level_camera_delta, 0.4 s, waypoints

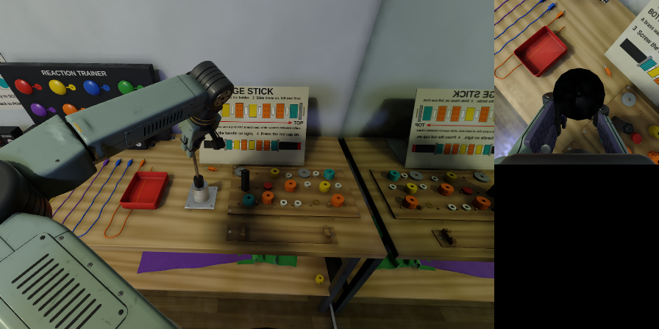R -155 405 532, -34 87 35, 71 0 70, 21. Base. Head 11 42. Camera 623, 0 67 75, 100 0 0

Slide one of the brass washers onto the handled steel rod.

R500578500500500500495 B500500500 E500500
